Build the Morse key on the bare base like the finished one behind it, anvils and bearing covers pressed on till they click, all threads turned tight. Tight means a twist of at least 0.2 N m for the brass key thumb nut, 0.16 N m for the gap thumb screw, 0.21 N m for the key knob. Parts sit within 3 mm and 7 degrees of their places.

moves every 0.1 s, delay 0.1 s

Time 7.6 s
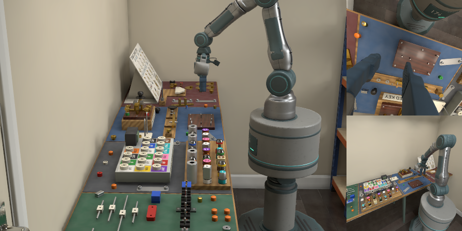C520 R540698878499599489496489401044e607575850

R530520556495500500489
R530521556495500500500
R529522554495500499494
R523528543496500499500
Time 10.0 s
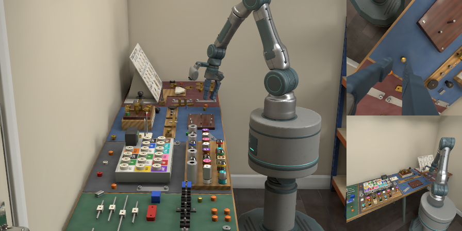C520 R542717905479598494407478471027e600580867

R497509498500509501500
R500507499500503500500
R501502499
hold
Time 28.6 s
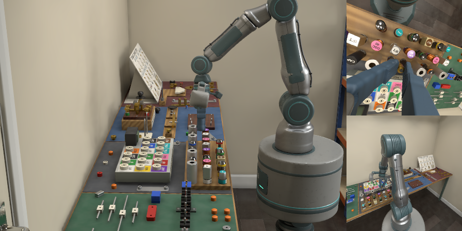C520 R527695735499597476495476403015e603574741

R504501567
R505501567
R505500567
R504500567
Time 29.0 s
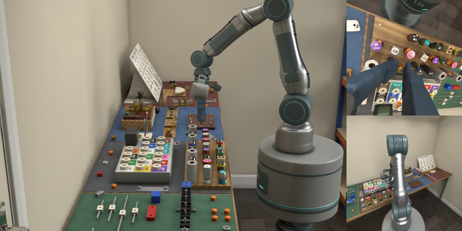C520 R529695763499597476495476403015e600575748

R504501566
R504501566
R505500566
R504500567
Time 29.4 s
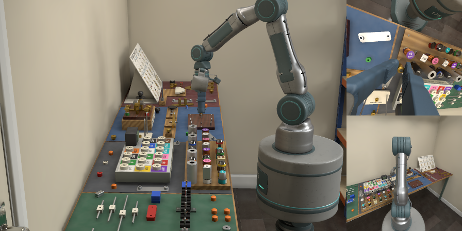C520 R531695791499597476495476403015e595578759

R504500567
R504501566
R505503565
R505509563
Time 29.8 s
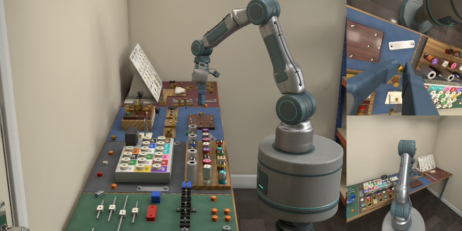C520 R532696818499597476496476403015e590584773

R503525555
R502542542
R501550525
R501548510
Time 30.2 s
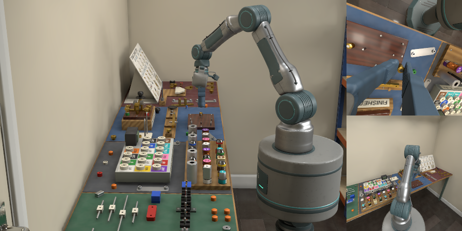C520 R534710836499597476495476403015e583594788

R501537501
R501525500
R501511500
hold
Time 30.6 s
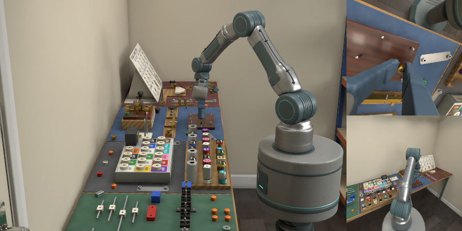C520 R534722837499597477495477403015e580599792

R501499499
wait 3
R501499498
R501499497
hold
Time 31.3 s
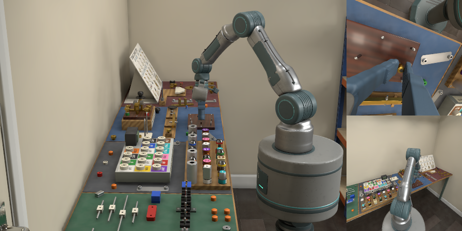C520 R534722837499597477495477403015e580599792

hold
hold
R501500500
R500502499501500500500
R500504499
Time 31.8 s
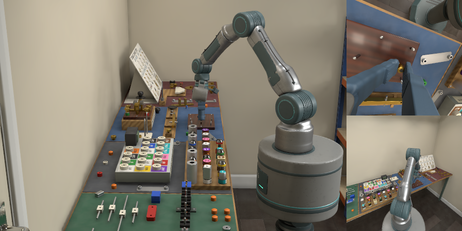C520 R534723837499597478495478403015e580599792

R501504499
R501504500
R501504500
R501504499
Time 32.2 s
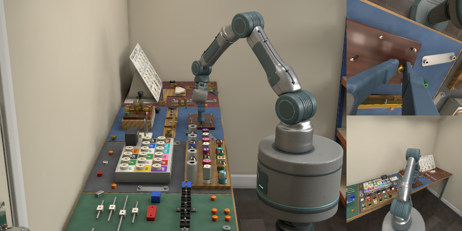C520 R534725836499598478495478403015e579600793

R500504499
R500502499
R500501499
hold
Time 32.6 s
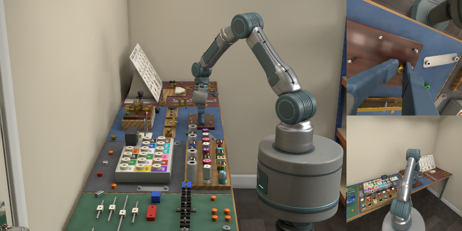C520 R534727837499598478495478403014e579600794

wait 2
R500501499
R500503499
R500504499
R500506499
R500508499
R500508499
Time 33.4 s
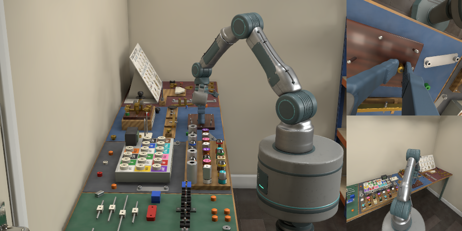C520 R534727837499598478495478403014e578601794

R500509499
R500507498
R500505498
R500502498
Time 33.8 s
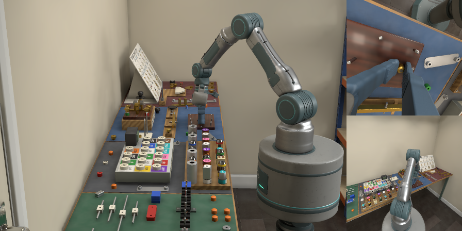C520 R534727837499598478495478402014e578601794

R500500498
R500499498
hold
R500498498
hold
hold
R501498499500500500500
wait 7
R501498499500500500510
R501498499500500500508
hold
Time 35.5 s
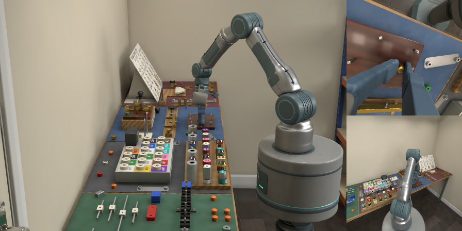C520 R534727837499598479495479402014e579601794

hold
hold
hold
hold
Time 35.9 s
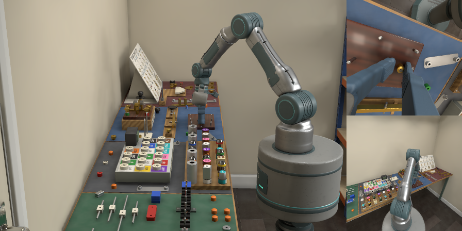C520 R534727837499598478495478402022e579601794

R500498498
R500496497
R500487497
R501474498500500501500
R500456497
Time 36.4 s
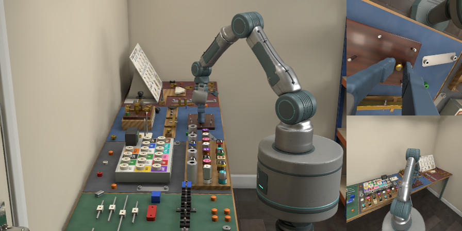C520 R533724836499598479495479402022e579600793

R497445494
R487443484499500501500
R476451472498500502500
R465467460498500502500
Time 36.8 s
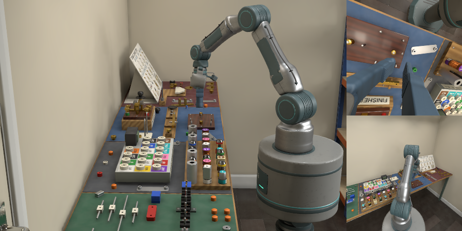C520 R528700830497597478496478403022e584590781

R458482453498500503503
R455492450498500504500
R455494450498500504500
R455494450498500504500
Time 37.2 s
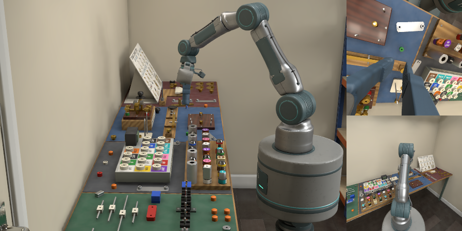C520 R511696813494597476497476403025e581588774

R454494450498500504500
R455495450498500505500
R455495450498500505500
R455495449498500505500
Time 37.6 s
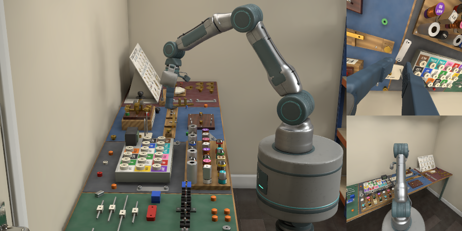C520 R489693790488596474498474403025e573589765

R454495449498499504500
R454495450498499504500
R454495450498500505503
R454494450498500505500
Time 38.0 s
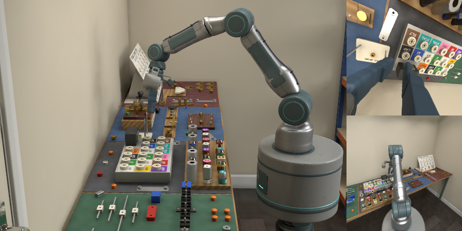C520 R469691769484595472500472404025e564593758

R454494450498500505500
R454495450498500505500
R454495450498500505500
R454494450498500505500
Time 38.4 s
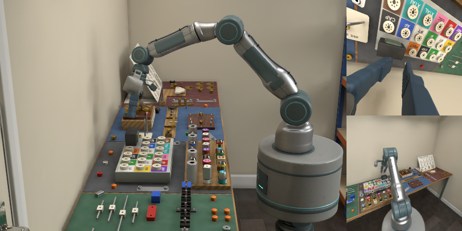C520 R450689749479593470502470405028e553600751

R455497451498500504500
R456506452498499504500
R459520457498499504500
R471540469498500504500
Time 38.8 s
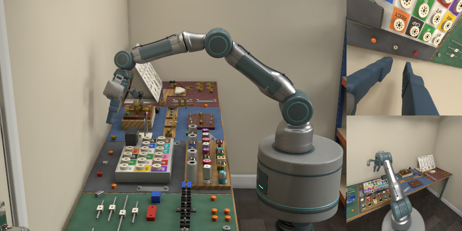C520 R431692729475591468505468405028e541613743

R484554483
R494557493
R498551499
R500537501
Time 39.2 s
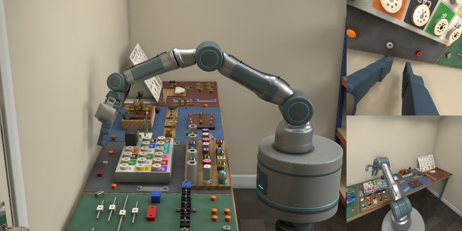C520 R426715725473591467505468406028e534623742

R501523501
R501510500
hold
hold
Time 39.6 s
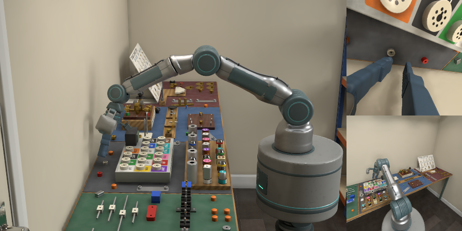C520 R426721725473590467505467406028e533626742

hold
hold
R501498501
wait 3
R501502505500500500497
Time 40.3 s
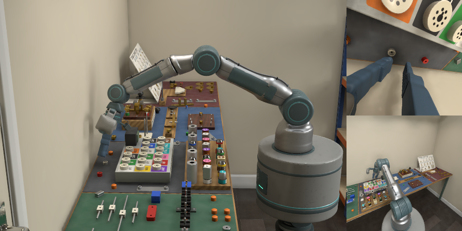C520 R426721725473590467505467406028e533626742

R501506510
R501512512
R501515508
R501515504
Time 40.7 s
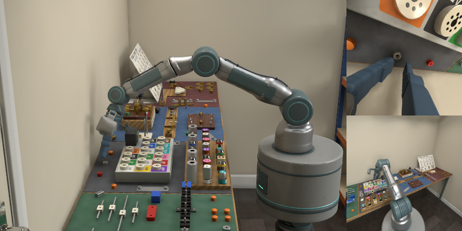C520 R426725729473590467505467406025e532627744

R501511501
R501505500
R501501500
hold
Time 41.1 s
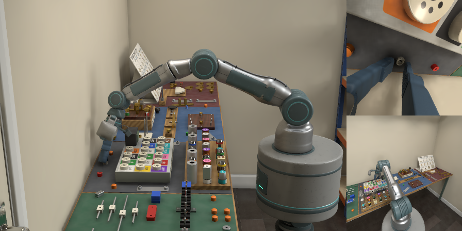C520 R426729730473590467505467406025e531630744

hold
R501499499
R501500499
hold
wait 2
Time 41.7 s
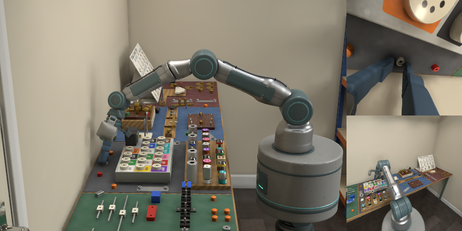C520 R426730729473590467505467406025e531630744

R501500500
hold
R501500500
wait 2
R501501500500499501497
R500503500
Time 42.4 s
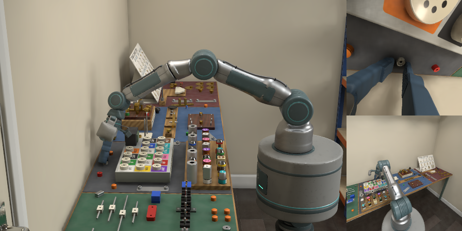C520 R426730730472590467506468406023e531630744

R500503500
hold
hold
R500502499499500500500
R500502499499500500492
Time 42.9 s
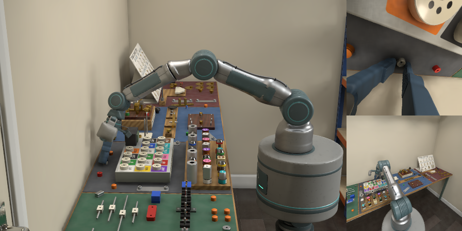C520 R426731730472591468506468405021e530631744

hold
hold
hold
hold
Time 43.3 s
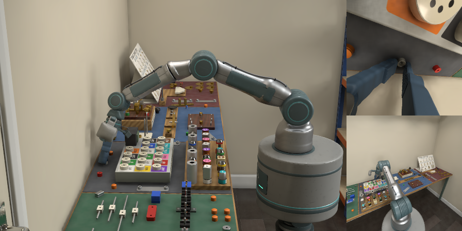C520 R426731730473590467506467406017e530631745

R501501499
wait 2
R501491499
R501478499
R501457499
R502443500
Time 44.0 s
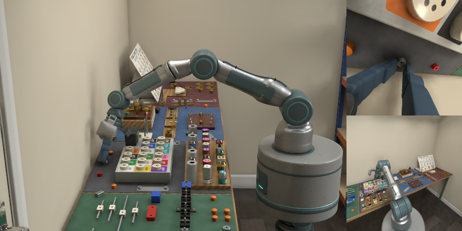C520 R426725730472590467506467406017e532627745

R503434501
R506435505500499500500
R516443517500497500500
R526454530500495499500
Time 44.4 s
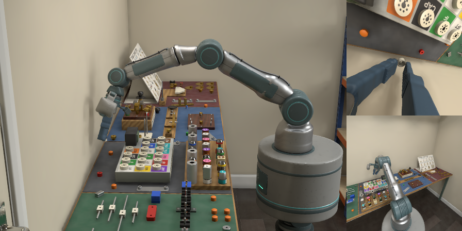C520 R427699731472590467507467406017e539616746

R536474542500493499500
R541491548500492499500
R544502551500492500500
R544503552500492500500
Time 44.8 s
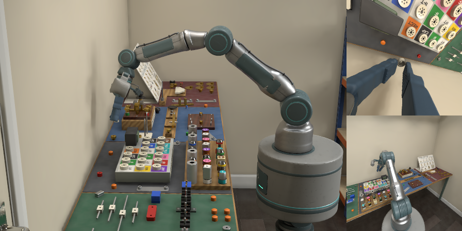C520 R442690749476590464516467407017e550604755

R544504551501492499500
R543504551501492499500
R543504551501492499500
R544504551500492499500
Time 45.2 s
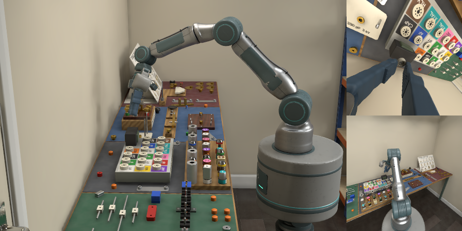C520 R458692768479590462525467409017e556600762

R544503551501492499500
R544504551501492499500
R543504551501492499500
R543504552501491499500
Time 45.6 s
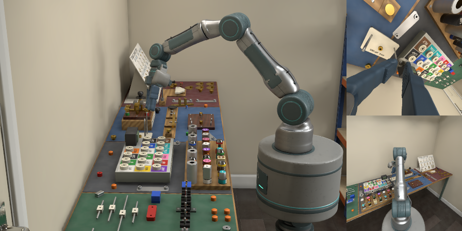C520 R479694792484590459537467413017e565598774

R543503552501491499500
R544503552501492499500
R544503552500492500500
R544504552500492500500
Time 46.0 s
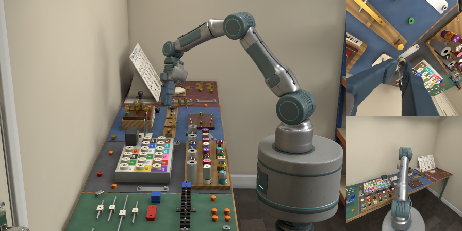C520 R495695811489590458546467417017e570599782

R543504551501492499500
R543504551501492499500
R543504551501492499500
R543506552501492499500
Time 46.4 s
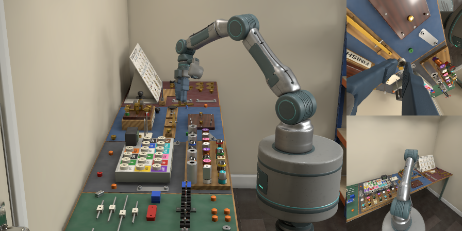C520 R513697833494590457555467423017e575603793

R541514549501492499500
R537526543501493500500
R526538530501495500500
R514543517
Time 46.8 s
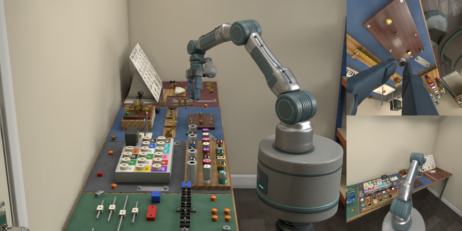C520 R532705855499590456564467431017e580613808

R505536506501499499500
R502523501
R501510499
hold
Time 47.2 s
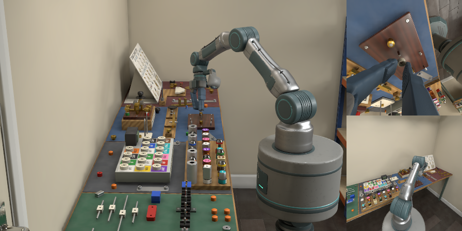C520 R534718858500590457565467431017e578619811

hold
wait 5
R501500499
R502501500
R502503501
